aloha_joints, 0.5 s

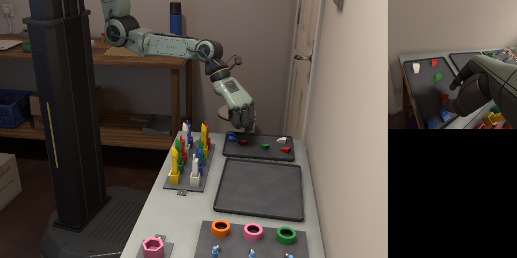R joints 10 4 88 -15 -57 39, 611 -109 66, 10 12 -99, 75 -66 0, 14, tips 19 33 149, 20 79 150, 8 52 89, -13 48 79. Torso joints 784. Base. Camera 864 -1290 617, -30 85 -42, 94 34 1
[0.169, 0.072, 1.532, -0.254, -0.988, 0.680, 0.12, 0.019, 0.033, 0.149, 0.020, 0.079, 0.150, 0.008, 0.052, 0.089, -0.013, 0.048, 0.079, 0.784, 0.000, 0.000, 0.000]

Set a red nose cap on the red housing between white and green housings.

[0.037, 0.070, 1.507, -0.566, -1.135, 1.454, 0.12, 0.019, 0.033, 0.149, 0.020, 0.079, 0.150, 0.008, 0.053, 0.089, -0.013, 0.048, 0.079, 0.784, 0.000, 0.000, 0.000]
